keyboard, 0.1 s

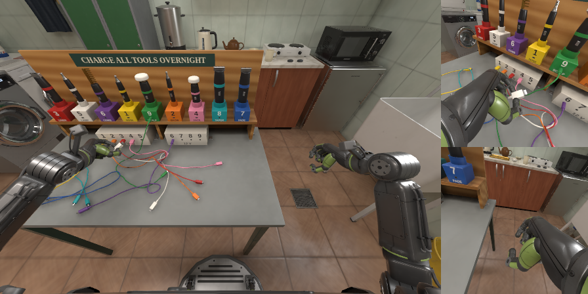R 338 442 346, -42 89 17, 28 -5 96, 17, tips 17 25 107, 17 69 107, 6 44 74, -10 40 66, -21 39 60. L -398 420 396, 43 71 56, 77 3 -63, 6, tips 19 -32 107, 19 -60 109, 6 -45 63, -10 -43 55, -22 -42 50. Base. Head 0 46. Camera 556, 0 72 70, 100 0 0

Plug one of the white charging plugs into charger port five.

L> a2 w1 k1 q4 j1 x6 thumb 1 0 0 index 1 1 0
